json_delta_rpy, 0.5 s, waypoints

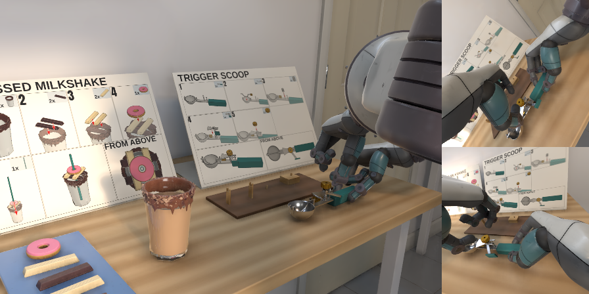R 679 132 19, 9 69 -71, 99 -13 0, 8, tips 24 38 153, 26 77 155, 9 55 78. L 686 216 77, 19 19 -96, -87 49 -7, 17, tips 24 -32 133, 25 -85 135, 9 -54 93. Camera 223 967 396, 70 -66 -29, -68 -73 2

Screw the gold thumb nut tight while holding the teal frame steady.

{"right": {"position": {"x": 0.1, "y": 1.2, "z": -6.9}, "rotation": {"roll": -0.3, "pitch": 0.3, "yaw": 0.0}, "grip": 0.00, "thumb": {"thumb_x": 1.6, "thumb_y": 32.0, "thumb_z": -12.0}, "index": {"index_x": 3.4, "index_y": -32.5, "index_z": -14.2}, "middle": {"middle_x": 0.0, "middle_y": -0.8, "middle_z": 0.5}}, "left": {"position": {"x": -1.5, "y": -1.3, "z": 5.1}, "rotation": {"roll": -12.2, "pitch": 8.4, "yaw": 2.1}, "thumb": {"thumb_x": 0.0, "thumb_y": 0.1, "thumb_z": 0.0}, "index": {"index_x": 0.0, "index_y": -0.1, "index_z": 0.0}, "middle": {"middle_x": 0.0, "middle_y": -0.2, "middle_z": 0.1}}}
